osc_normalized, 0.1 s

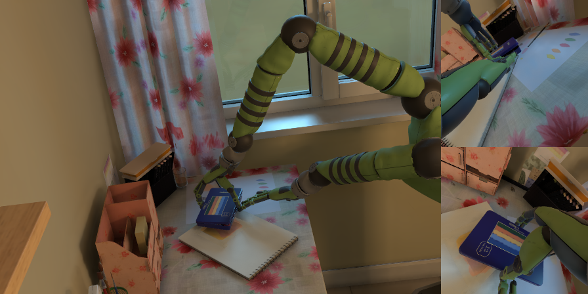R 455 -718 64, -4 8 -100, 48 -87 -9, 106, tips 14 -12 145, 23 109 144, 6 110 143. L 351 -576 -6, 10 -19 -98, -47 86 -21, 29, tips 63 -122 85, 27 -162 112, 5 -169 123. Camera 1421 435 1125, -57 -66 -49, -70 70 -14

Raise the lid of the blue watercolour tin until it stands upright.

[-0.003, -0.005, 0.007, 0.022, 0.010, 0.000, -0.55, 0.000, 0.000, 0.000, 0.000, 0.000, 0.000, 0.000, 0.000, 0.000, 0.000, 0.000, 0.000, 0.000, 0.000, 0.000, 0.45, 0.000, 0.000, 0.000, 0.000, 0.000, 0.000, 0.001, 0.006, 0.006]
